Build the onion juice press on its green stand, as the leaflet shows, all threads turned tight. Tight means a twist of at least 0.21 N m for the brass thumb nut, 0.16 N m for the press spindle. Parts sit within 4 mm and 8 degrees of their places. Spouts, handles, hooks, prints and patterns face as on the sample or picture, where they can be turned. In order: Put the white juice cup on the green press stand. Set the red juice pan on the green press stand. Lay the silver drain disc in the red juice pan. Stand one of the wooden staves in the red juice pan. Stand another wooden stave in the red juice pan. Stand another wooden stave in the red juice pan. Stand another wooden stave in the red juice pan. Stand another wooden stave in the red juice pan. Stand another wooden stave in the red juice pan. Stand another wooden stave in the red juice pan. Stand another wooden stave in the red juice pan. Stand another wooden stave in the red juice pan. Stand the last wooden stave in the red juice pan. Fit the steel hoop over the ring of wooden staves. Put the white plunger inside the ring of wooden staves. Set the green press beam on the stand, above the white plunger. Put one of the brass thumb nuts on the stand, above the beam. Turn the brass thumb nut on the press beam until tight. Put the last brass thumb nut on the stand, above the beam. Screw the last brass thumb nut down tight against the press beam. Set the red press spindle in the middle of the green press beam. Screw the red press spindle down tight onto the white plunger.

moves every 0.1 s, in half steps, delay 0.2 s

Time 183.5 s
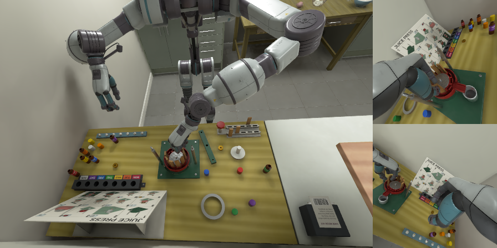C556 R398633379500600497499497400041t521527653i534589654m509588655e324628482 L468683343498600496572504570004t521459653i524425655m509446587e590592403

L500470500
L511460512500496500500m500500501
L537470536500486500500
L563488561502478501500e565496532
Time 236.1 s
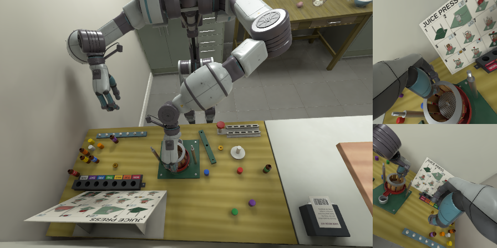C556 R398633380500600497499497400041t521527653i534589654m509588655e324628482 L459682324500600501502499600005t521455653i534429654m509430654e558584394

Lt500501500i500499500m499500500
Lm499499500
Li499499500m500499500
Lt500500499i500499500m500499500
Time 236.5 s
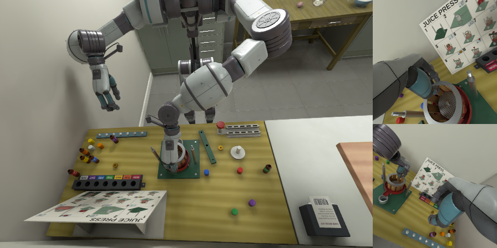C556 R398633379500600497499497400041t521527653i534589654m509588655e324628482 L459683324500600501502499600009t521458653i534427655m508428654e558584394

Lt500502500i500497500m500497500
Lt500506500i500493500m500492500
Lt501507500i500495500m500493500
Lt501504500i500497500
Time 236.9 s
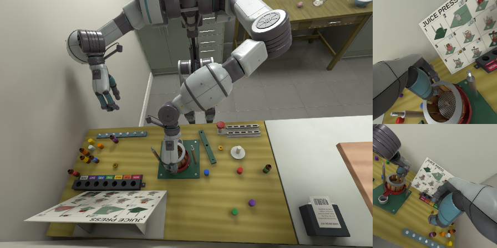C556 R398633379500600497499497400041t521527653i534589654m509588655e324628482 L459683324500600501502499600015t521460653i534424654m509425654e558584394

Lt500501500
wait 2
L499498504
L500496508498500501500t500498500i500501500m501502500
L500496506t500495500i500505500m501505500
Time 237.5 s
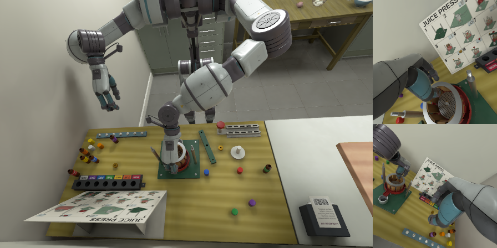C556 R398633379500600497499497400041t521527653i534589654m509588655e324628482 L459683325500600501502499600023t521464653i534421655m509420654e558584394

Lm500505500
Lt500496500i500505500m500505500
Lt500496500i500505500m500505500
Lt500496500i500505500m500505500
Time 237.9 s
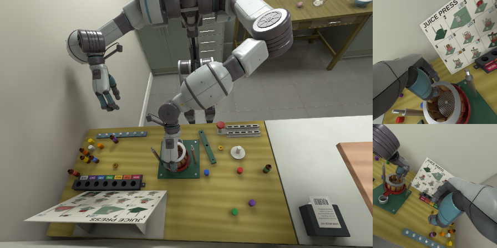C556 R398633380500600497499497400041t521527653i534589654m509588655e324628482 L459682325500600500502500600014t521459653i534426655m509425655e559584394

L500500500t500496500i500500499m500500499
Lt500497499i499502499m500502499
Lt501493498i499504499m499504498
Lt501491497i499506499m499506498
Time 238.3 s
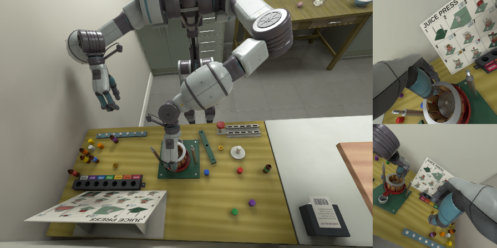C556 R398633379500600497499497400041t521527653i534589654m509588655e324628482 L459682325500600500502500600009t521457654i534428655m509427655e559584394

Li499506498
Lt501490497i499506498m500506498
hold
hold
L498500499
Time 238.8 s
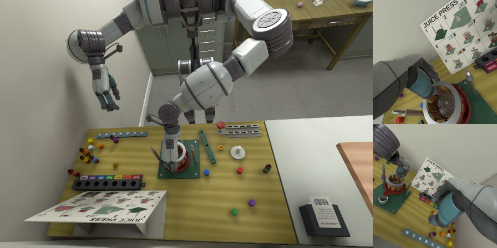C556 R398633379500600497499497400041t521527653i534589654m509588655e324628482 L459682325500600500502500600007t521456653i534429655m509429655e559584394

L497500497
L497500497
L497500497t501492498i499504499m500504499
L497500497t500497499i500501499m500501499
Lt500501500i500500499m500499500
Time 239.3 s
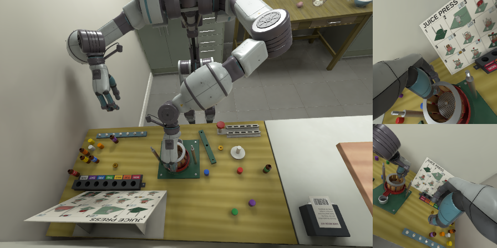C556 R398633379500600497499497400041t521527653i534589654m509588655e324628482 L459682324500600500502500600007t521457653i534429655m509429655e559584394

Li500499500
Lm500499500
Lt500501500i500499501m500499500
Lt500503500i500497500m500497500
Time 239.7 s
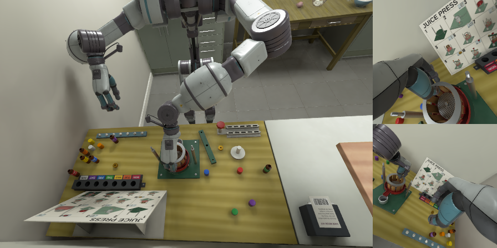C556 R398633379500600497499497400041t521527653i534589654m509588655e324628482 L458682324500600500502500600010t521458653i534428655m509427655e558584394

Lt500507500i500494500m500493500
Lt500505500
Lt500502500i500496500
Lm500499500
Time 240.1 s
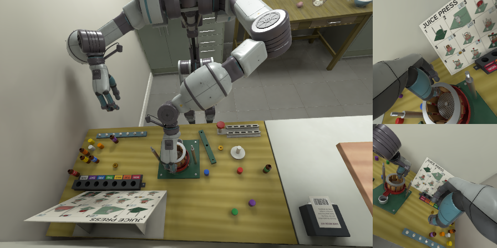C556 R398633379500600497499497400041t521527653i534589654m509588655e324628482 L458682324500600500502500600022t521464653i534422655m509421655e558584394

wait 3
L503500503e499492502
L505500504t500497500i500502500m500503500
L503498503t500494500i500506500m500506500
hold
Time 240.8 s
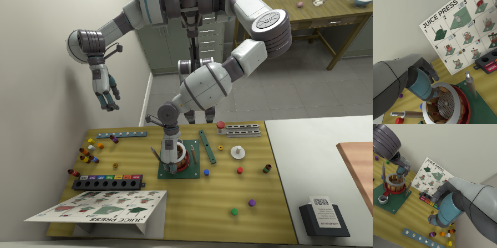C556 R398633379500600497499497400041t521527653i534589654m509588655e325628482 L459682325500600499502501600022t521463653i534421655m509421655e558583394

Lt500495500i500506500m500506500
Lt500495500i500506500m500506500
Lt500495500i500506500m500506500
Lt500497499i500502499m499502499
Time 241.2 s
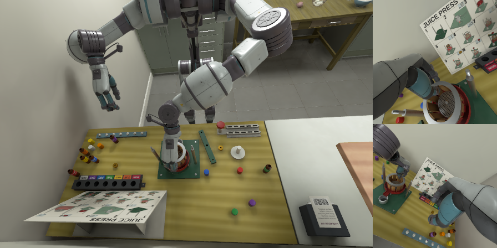C556 R398633379500600497499497400041t521527653i534589654m509588655e325628482 L459682325500600500502500600010t521458654i534427655m510427655e559583394

Lt501493497i499503498m499503497
Lt501489496i499504498m499505497
Lt501489496i499505498
hold
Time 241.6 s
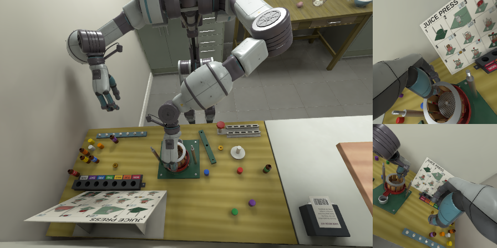C556 R398633379500600497499497400041t521527653i534589654m509588655e325628482 L459682325500600500502500600007t521457653i534429655m509429655e559583394

hold
hold
L499500498
L497500497
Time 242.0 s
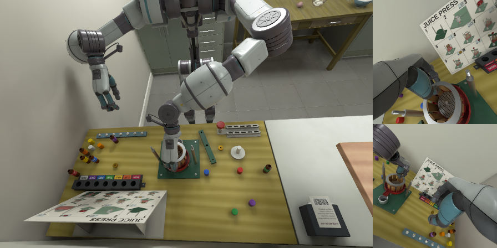C556 R398633379500600497499497400041t521527653i534589654m509588655e325628482 L459682325500600500502500600007t521457653i534429655m509429655e559583394

L495500496t501492498i499504499m500504498
Lt500497500i500501500m500501500
Lt500501500i500499500m500499500
hold
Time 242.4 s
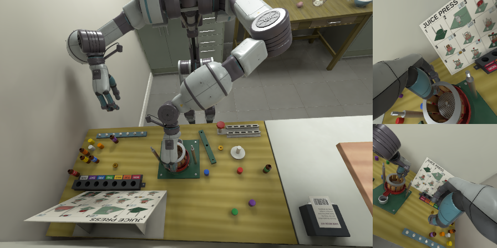C556 R398633379500600497499497400041t521527653i534589654m509588655e325628482 L458682324500600500502500600007t521457653i534429655m509429655e558583394

Li500499500m500499500
Lt500501500i500499500m500499500
Lt500503500i500497500m500497500
Lt500506500i500493500m500493500
Lt501506500
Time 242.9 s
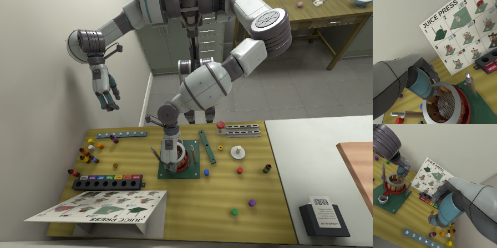C556 R398633379500600497499497400041t521527653i534589654m509588655e325628482 L458682324500600500502500600011t521459653i534427655m509427655e558583394

Lt501503500
Lt501500500
hold
Lt500499500
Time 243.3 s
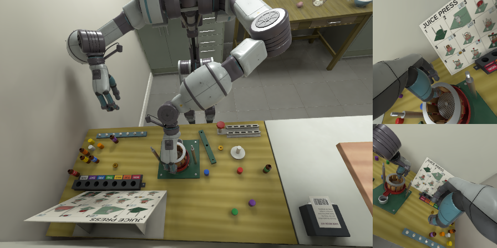C556 R398633379500600497499497400041t521527653i534589654m509588655e325628482 L458682324500600500502500600023t522464653i534421655m509420655e558583394

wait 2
L503500503
L505498506t500499500i500503500m500503499
Lt500496500i500506500m500506499
Lt500496500
Lt500496500i499506500m500505500
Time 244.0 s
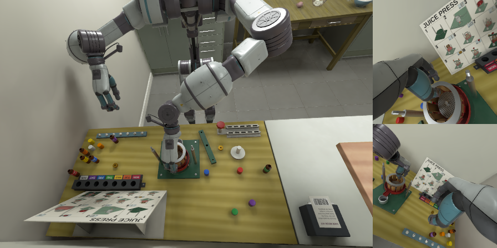C556 R398633379500600497499497400041t521527653i534589654m509588655e325628482 L459682325500600500502500600016t522461653i534425655m509425654e559583394

Lt500496500i499506500m500504500
Lt500496500i500506499m500505500
Lt500499500i500502499m500505500
Lt500497499i500503499m500501499
